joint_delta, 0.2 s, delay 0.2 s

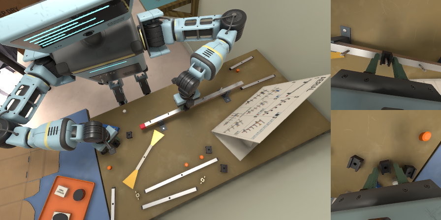R joints 125 33 -104 115 -92 78 -136, 438 -119 31, 0 -1 -100, 61 -79 1, 43. L joints 143 68 -115 132 -86 81 -112, 386 294 86, 0 0 -100, -11 99 0, 38. Torso joints 361. Base. Camera 692 155 779, -42 4 -91, 29 95 -9

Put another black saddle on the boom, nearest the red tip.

R493499496498491495501500 L499501499500499499499501 B500500500
